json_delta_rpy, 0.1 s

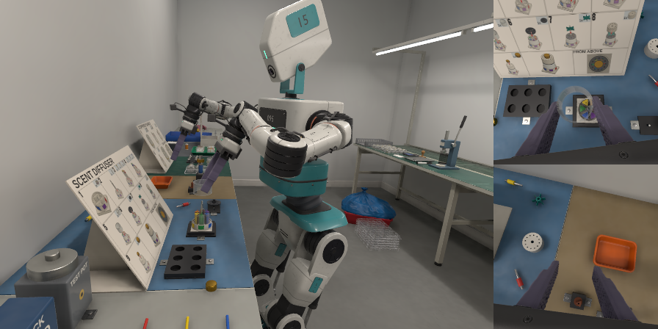R 439 -328 179, 37 -9 -92, -22 -97 0, 60. L 413 85 170, 47 -7 -88, -16 -99 -1, 57. Base. Camera 641 918 449, -39 -89 -24, -92 39 5

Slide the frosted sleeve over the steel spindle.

{"left": {"position": {"x": -2.0, "y": -7.1, "z": -15.4}, "rotation": {"roll": 0.1, "pitch": -0.3, "yaw": -0.7}, "grip": 0.37}}
